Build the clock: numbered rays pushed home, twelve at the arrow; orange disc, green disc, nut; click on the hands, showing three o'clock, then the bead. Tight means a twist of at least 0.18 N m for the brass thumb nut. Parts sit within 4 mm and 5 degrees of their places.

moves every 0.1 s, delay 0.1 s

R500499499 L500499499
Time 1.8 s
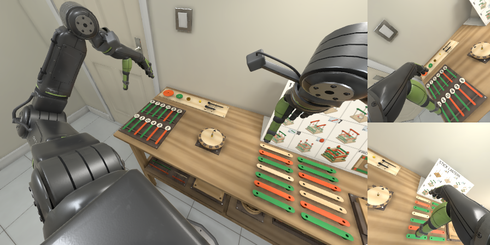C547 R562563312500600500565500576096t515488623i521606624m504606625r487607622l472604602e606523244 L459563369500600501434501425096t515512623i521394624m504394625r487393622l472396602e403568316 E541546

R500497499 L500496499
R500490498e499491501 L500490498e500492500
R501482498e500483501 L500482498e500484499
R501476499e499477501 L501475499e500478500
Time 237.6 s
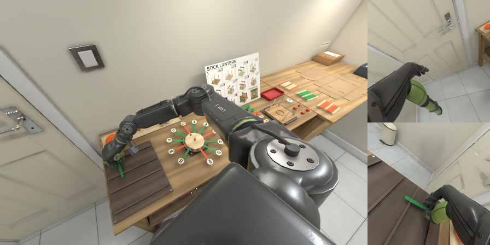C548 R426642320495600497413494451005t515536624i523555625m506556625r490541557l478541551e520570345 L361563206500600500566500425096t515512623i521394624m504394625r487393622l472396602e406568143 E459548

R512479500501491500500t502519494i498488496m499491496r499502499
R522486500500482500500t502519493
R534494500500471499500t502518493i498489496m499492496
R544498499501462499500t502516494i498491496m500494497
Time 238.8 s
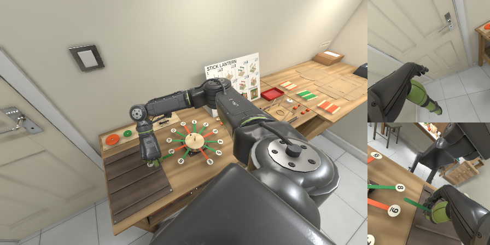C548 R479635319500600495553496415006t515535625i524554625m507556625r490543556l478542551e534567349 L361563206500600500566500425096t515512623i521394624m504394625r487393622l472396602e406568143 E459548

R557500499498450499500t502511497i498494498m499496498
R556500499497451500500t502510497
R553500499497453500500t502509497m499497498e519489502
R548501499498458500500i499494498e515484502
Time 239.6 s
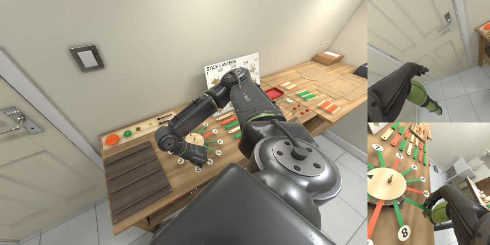C548 R517637319506600493599495516006t515535624i524554626m506556625r490543556l478542551e547561350 L360563206500600500566501425096t515512623i521394624m504394625r487393622l472396602e405568143 E459548

hold
Rt502516495
Rt502515495m499494497
hold
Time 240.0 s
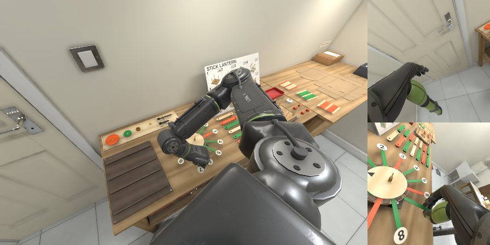C548 R518637319506600494598495519006t515535624i524554626m506556625r490543556l478542551e547561350 L360563206499600500566501425096t515512623i521394624m504394625r487393622l472396602e405568143 E459548

Rt502514496i498491497m500495498
Rt502513496m500495498
hold
Rt502512496i498492496m499496498
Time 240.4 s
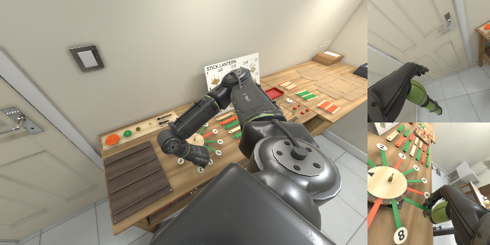C548 R517637319506600494598495519006t515535625i524554626m506556625r490543556l478542551e547561350 L360563206499600500566501425096t515512623i521394624m504394625r487393622l472396602e405568143 E459548

R502500500t502509497i499494497m500497499
R502502500t502508498
R502504501500502499500t502511497
R503507501501504499500t503516495i498491497m499494497
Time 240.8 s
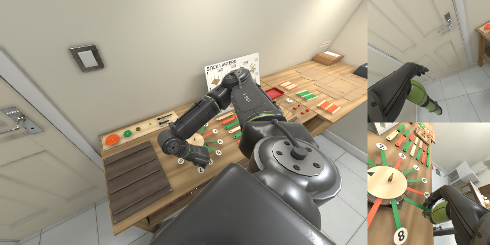C548 R518638319507600494598494517006t515534625i524554625m507556625r490543556l478542551e547562350 L360563206499600500566501425096t515512623i521394624m504394625r487393622l472396602e405568143 E459548

R503508501501504500500
R502506501500503500500t503515495
R502504502t502514496m500495498
R502501503500501500500t502513496i497492496m500496498
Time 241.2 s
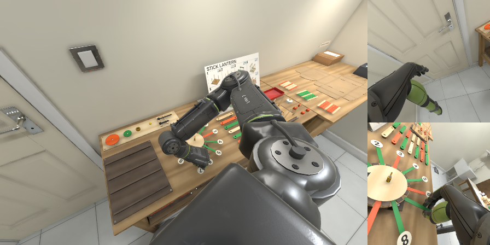C548 R518641320507600494599494513006t516535625i524554626m506556625r490543556l478542551e547563350 L360563206499600500566501425096t515512623i521394624m504394625r487393622l472396602e405568143 E459548

R501500505t502512497i497492497
R501500507501500500500t502511497i498493498m500496499
R501500507
R501499505i499493497m500497499
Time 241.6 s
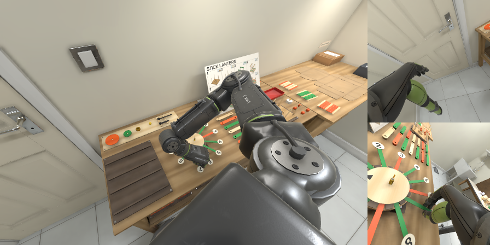C548 R518642322508600495599493512006t515534625i524554626m507556626r490543556l478542551e548563350 L360563206499600500566501425096t515512623i521394624m504394625r487393622l472396602e405568143 E459548

R501499503t502508498i499494498m499498499
R500500503501500501500t503506498i499496498m499499499r500500501l501500501
Rt502505499r500499502l501499502
Rt502504499i499497499m500499500r500499503l501499503
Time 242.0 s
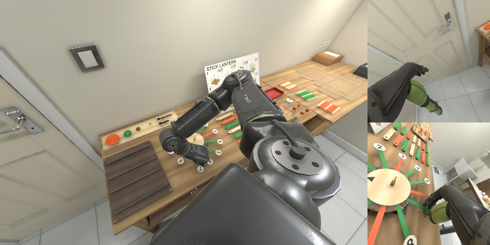C548 R518642323507600495599494512007t515534625i524554626m506557625r490542557l479542552e548563350 L360563206499600500566501425096t515512623i521394624m504394625r487393622l472396602e405568143 E459548

R501499501t502506498m500498499r500499503l500499503
Rt502510497i499495498m500497498r500500501l500500501
Rt502509498r500501499l500500499
Rt501504499i499497499m500499500r500500499l500500499
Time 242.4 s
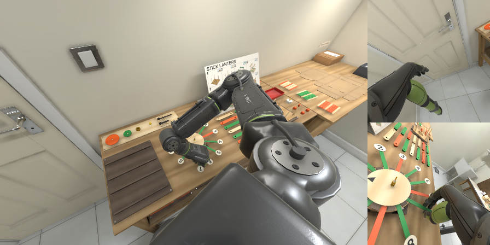C548 R518641323507600495599494512007t515534625i524555626m506557625r490542559l478541553e549563350 L360563206499600500566501425096t515512623i521394624m504394625r487393622l472396602e405568143 E459548

Rt500499500i500500501m500500501
Rt500497500i500503500m500502501l500500501
Rt500496500i500504500m500504500
Rt500491500i500513499m500510500r500500502l501500502
Rt500494500l500500502
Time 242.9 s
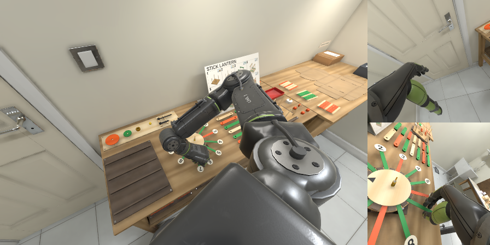C548 R518641323507600495599494512017t515529625i524560626m506562626r490541559l478541554e549563350 L360563206499600500566501425096t515512623i521394624m504394625r487393622l472396602e405568143 E459548

Rt500497500i500507500m500506500
Ri500502500r500500502l500500502
hold
Rr500500502
Rr500500502l500500501
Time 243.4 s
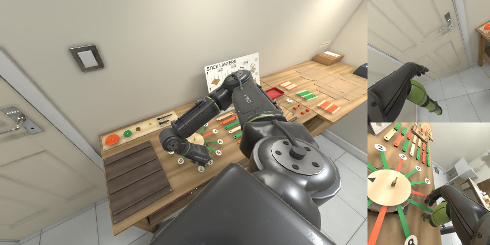C548 R518641323507600495599494512026t515526625i524567626m506567626r490541563l478541557e549563350 L360563206499600500566501425096t515512623i521394624m504394625r487393622l472396602e405568143 E459548

R500500499500499500500r500500502l500500501
Rr500500502
R500499499500499500500
R500497500r500499501l501499501
R501494500r500499501
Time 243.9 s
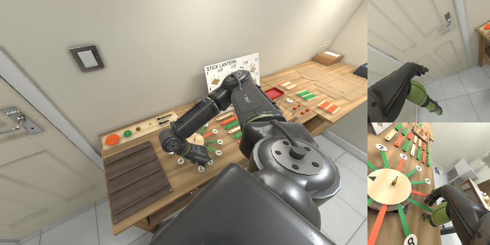C548 R518641323507600495599494514026t515526625i524567626m506567626r490541565l478541558e548563350 L360563206499600500566501425096t515512623i521394624m504394625r487393622l472396602e405568143 E459548

R501491498
R501491495l500499501
R500493486502501500500r500500501
R499496474503502500500
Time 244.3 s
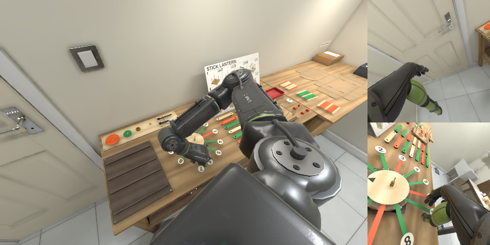C548 R518638320507600497599494513026t515526625i524567626m506567626r490540566l478539559e547562350 L360563206499600500566501425096t515512623i521394624m504394625r487393622l472396602e405568143 E459548

R499499467503502501500t501506499i500497499m500497499l501500500
R499500467503502501500t502519494i499490497m500490496r500500498l501501498
R499503474503501501500t501509498i499495499m500495498r500500499l501500500
R500509486t502519493i499491497m500491496r500500497l500500498
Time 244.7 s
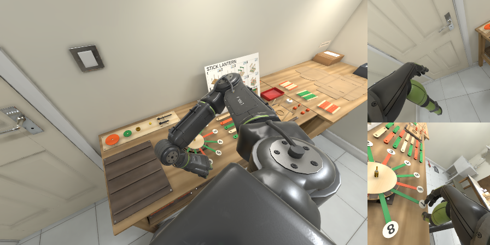C548 R517638308506600501599494510009t516537622i523561624m506561624r490540565l479539559e538568349 L360563206499600500566501425096t515512623i521394624m504394625r487393622l472396602e405568143 E459548

R501511495t499497501i500502501m500501501r500500501l500500501
R501509499t501508497i500496499m500495499r500500499l500500499
R501506500t498486505i501505502m500505503r500500502l500500502
Rt499488504l500500501
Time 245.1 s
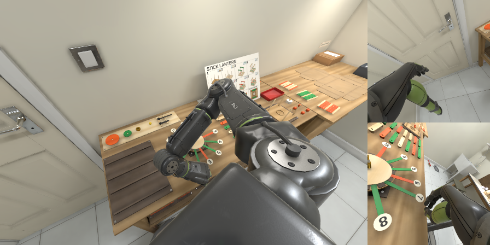C548 R517642305505600502599494510000t516543620i523558624m506558623r490540565l479539558e537570348 L360563206499600500566501425096t515512623i521394624m504394625r487393622l472396602e405568143 E459548

hold
Ri500502501m500502501
hold
hold
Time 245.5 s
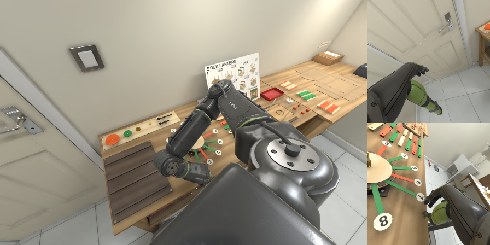C548 R517643305506600502599494510018t515530624i524563625m506563625r490540566l478539559e537570348 L360563206500600500566501425096t515512623i521394624m504394625r487393622l472396602e405568143 E459548

R503498502
R504497503500499500500
R503498503
R502499503
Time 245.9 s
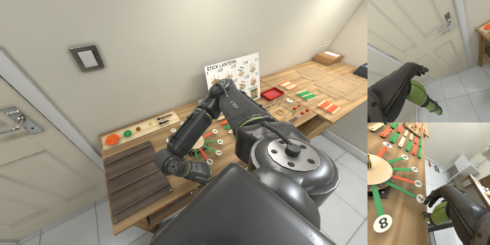C548 R517642306506600502599494511018t515530625i524563626m506563625r490540566l478539559e538570349 L360563206499600500566501425096t515512623i521394624m504394625r487393622l472396602e405568143 E459548

R501499504
R500500504
R499500503
R498500503500501501500
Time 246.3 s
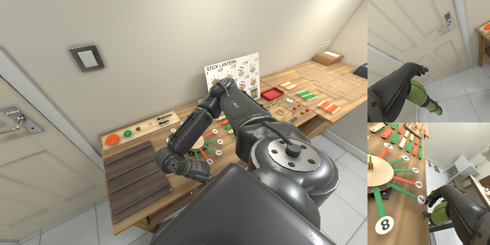C548 R517642307506600501599494511018t515530625i523563626m506563625r490540566l478539559e538569349 L360563206499600500566501425096t515512623i521394624m504394625r487393622l472396602e405568143 E459548

R495500503500502501500i501500500
R493500502500503500500
R489501502500505500500
R487501503500506500500
